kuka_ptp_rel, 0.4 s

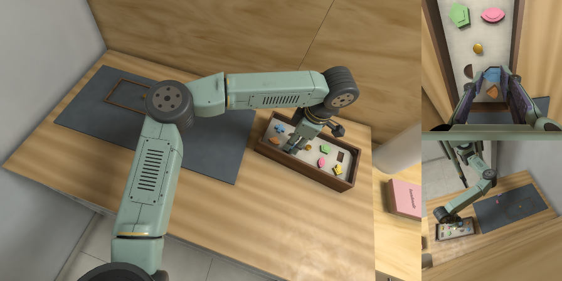R joints -18 100 86 87 80 95 31, 731 -246 76, 0 0 -100, -98 17 0, 34. Torso joints 618. Base. Camera 321 -78 660, 48 12 -87, 33 -94 5

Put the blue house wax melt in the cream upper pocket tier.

PTP_REL {A1 -0.07, A2 -0.17, A3 0.17, A4 0.13, A5 0.17, A6 -0.19, A7 -0.01}
GRIP(0.0)
